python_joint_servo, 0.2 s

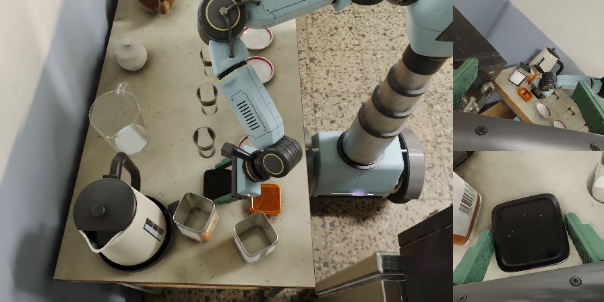R joints 90 74 -120 107 -132 88 133, 365 -551 898, 1 -65 -76, -100 -2 1, 81. L joints 32 35 -10 144 -108 59 31, 364 79 1233, 47 -88 -7, -80 -45 40, 110. Torso joints 319. Camera 667 -494 1711, -43 -5 -90, -3 100 -4
right.servo_j([1.577, 1.289, -2.100, 1.862, -2.300, 1.530, 2.322])
right.gripper.move(0.081)
left.servo_j([0.560, 0.617, -0.183, 2.510, -1.881, 1.031, 0.535])
left.gripper.move(0.110)
torso.move(0.319)

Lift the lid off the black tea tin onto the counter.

right.servo_j([1.574, 1.287, -2.100, 1.861, -2.301, 1.529, 2.324])
right.gripper.move(0.097)
